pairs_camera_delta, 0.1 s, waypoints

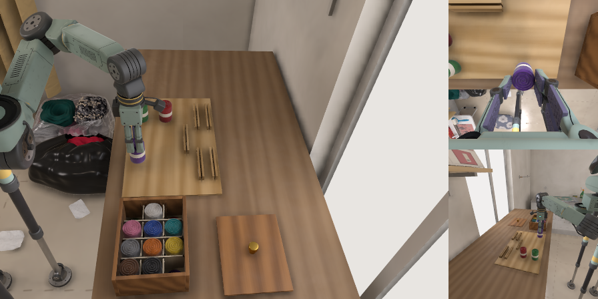R -249 -26 1062, -8 69 72, 10 72 -68, 43. Base. Camera 887, 8 -69 -72

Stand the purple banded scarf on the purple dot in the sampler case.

position x=+8 y=-23 z=-41 rotation rx=-0.1 ry=-0.2 rz=-0.1 grip=-7 | base forward=+0 left=+0 turn_left=+0.0
